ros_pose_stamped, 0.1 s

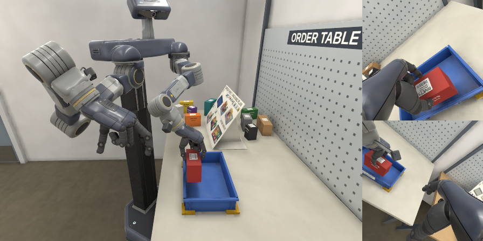R 362 -541 1170, 0 0 -100, 87 50 0, 96, tips 15 -12 123, 23 106 124, 6 106 125, -10 40 67, -22 39 60. L 413 -264 996, 0 0 -100, -86 -51 0, 30, tips 15 -17 124, 16 -79 126, 6 -45 62, -10 -43 56, -22 -42 51. Base. Camera 692 -823 1421, -47 79 -40, 87 50 -2
right_pose: {position: {x: 0.3621, y: -0.5410, z: 1.1700}, orientation: {x: -0.500, y: -0.866, z: 0.000, w: 0.002}}
right_gripper: {position: 0.0960}
right_thumb: {thumb_x: 0.0151, thumb_y: -0.0123, thumb_z: 0.1230}
right_index: {index_x: 0.0233, index_y: 0.1055, index_z: 0.1243}
right_middle: {middle_x: 0.0059, middle_y: 0.1061, middle_z: 0.1253}
right_ring: {ring_x: -0.0097, ring_y: 0.0400, ring_z: 0.0666}
right_little: {little_x: -0.0216, little_y: 0.0392, little_z: 0.0596}
left_pose: {position: {x: 0.4133, y: -0.2645, z: 0.9963}, orientation: {x: -0.868, y: 0.496, z: -0.001, w: 0.002}}
left_gripper: {position: 0.0303}
left_thumb: {thumb_x: 0.0152, thumb_y: -0.0167, thumb_z: 0.1244}
left_index: {index_x: 0.0159, index_y: -0.0787, index_z: 0.1258}
left_middle: {middle_x: 0.0063, middle_y: -0.0451, middle_z: 0.0623}
left_ring: {ring_x: -0.0104, ring_y: -0.0432, ring_z: 0.0556}
left_little: {little_x: -0.0221, little_y: -0.0420, little_z: 0.0511}
base: {forward: 0.0000, left: 0.0000, turn_left: 0.000}

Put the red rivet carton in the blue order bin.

right_pose: {position: {x: 0.3617, y: -0.5409, z: 1.1700}, orientation: {x: -0.500, y: -0.866, z: 0.001, w: 0.002}}
right_thumb: {thumb_x: 0.0149, thumb_y: -0.0119, thumb_z: 0.1231}
right_index: {index_x: 0.0226, index_y: 0.1056, index_z: 0.1243}
right_middle: {middle_x: 0.0055, middle_y: 0.1062, middle_z: 0.1253}
right_ring: {ring_x: -0.0098, ring_y: 0.0400, ring_z: 0.0665}
right_little: {little_x: -0.0215, little_y: 0.0392, little_z: 0.0596}
left_pose: {position: {x: 0.4124, y: -0.2647, z: 0.9911}, orientation: {x: -0.868, y: 0.497, z: -0.001, w: 0.002}}
left_gripper: {position: 0.0150}
left_thumb: {thumb_x: 0.0170, thumb_y: -0.0388, thumb_z: 0.1201}
left_index: {index_x: 0.0177, index_y: -0.0564, index_z: 0.1216}
left_middle: {middle_x: 0.0063, middle_y: -0.0452, middle_z: 0.0622}
left_ring: {ring_x: -0.0102, ring_y: -0.0427, ring_z: 0.0557}
left_little: {little_x: -0.0216, little_y: -0.0420, little_z: 0.0513}
base: {forward: 0.0000, left: -0.0001, turn_left: 0.000}
